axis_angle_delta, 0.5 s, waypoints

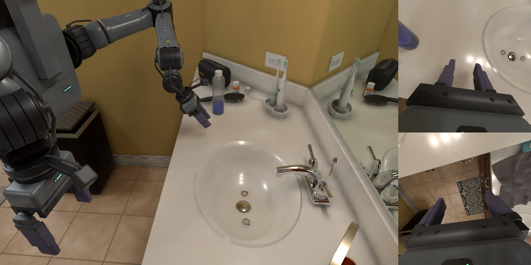R 356 -353 1142, 1 0 -100, 3 -100 0, 94. L 501 250 978, 56 11 -82, 19 -98 0, 44. Base. Camera 646 -572 1515, -17 80 -58, 98 19 -3

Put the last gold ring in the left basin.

right position: 0.0 0.0 -0.1; rotation: -0.87 0.49 0.04 0.1
left position: -4.3 11.2 0.1; rotation: 0.01 0.06 1.00 9.2
